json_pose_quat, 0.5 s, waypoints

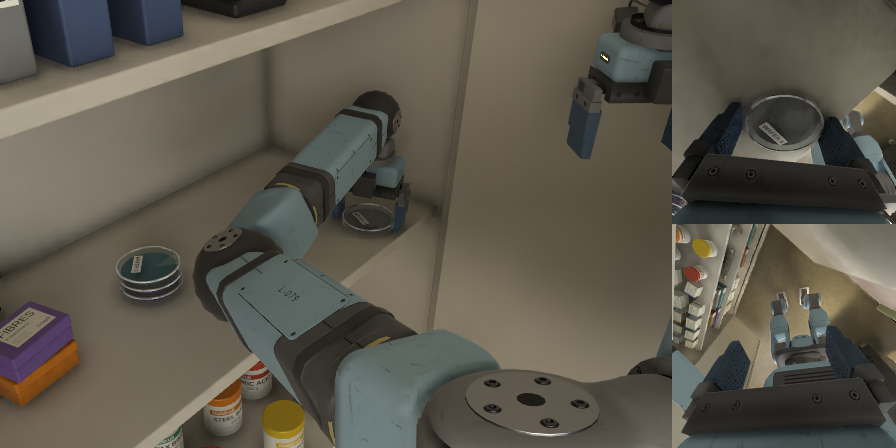R 430 46 304, 0 0 -100, 0 -100 0, 94. L 769 251 17, 1 0 -100, -43 -90 -1, 94. Camera -165 418 587, 84 -10 -53, -10 -99 3
{"right": {"position": [0.430, 0.046, 0.304], "rotation": [0.000, -1.000, 0.000, 0.000], "gripper": 0.094}, "left": {"position": [0.769, 0.251, 0.017], "rotation": [0.002, -0.975, 0.220, -0.003], "gripper": 0.094}}

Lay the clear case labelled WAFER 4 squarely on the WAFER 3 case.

{"left": {"position": [0.769, 0.251, 0.015], "gripper": 0.079}}
